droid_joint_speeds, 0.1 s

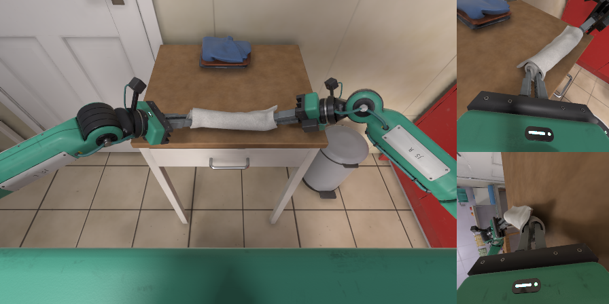R joints 30 49 -36 116 -88 53 -142, 538 -125 833, 23 85 -47, 13 -51 -85, 9. L joints 38 56 -52 128 -125 40 -172, 532 116 835, 51 -70 -50, -82 -58 -3, 8. Torso joints 510. Base. Head 0 56. Camera 125 0 1288, 56 0 -83, 0 -100 0

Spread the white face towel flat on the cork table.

[-0.01, 0.07, 0.06, 0.00, 0.10, 0.02, -0.06, 0.91, 0.13, 0.15, -0.12, 0.04, 0.07, -0.11, 0.04, 0.92, -0.006, 0.000, 0.000, 0.00, 0.00, 0.00]
